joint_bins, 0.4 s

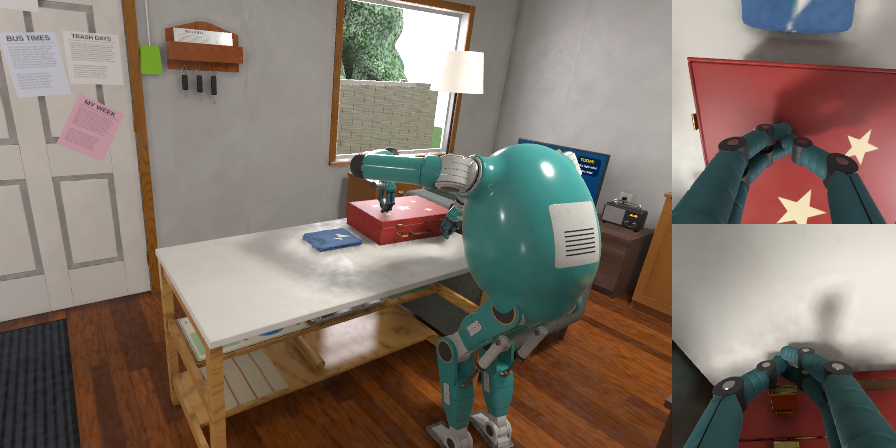R joints 88 45 -83 125 47 -85 8, 410 -55 32, 33 4 -94, -9 100 1, 0, tips 0 -5 145, 12 4 146, -12 4 146. L joints 92 58 -65 92 -95 89 59, 546 189 120, 0 -1 -100, 100 9 0, 0, tips 0 4 143, 12 -1 145, -12 -1 145. Torso joints 407. Base. Camera -975 1093 684, 86 -38 -34, -39 -92 6

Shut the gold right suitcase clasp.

130 128 130 125 131 129 125 0 128 128 128 128 128 128 128 127 128 128 128 128 128 128 128 128 0 128 128 128 128 128 128 128 128 128 128 128 128 128
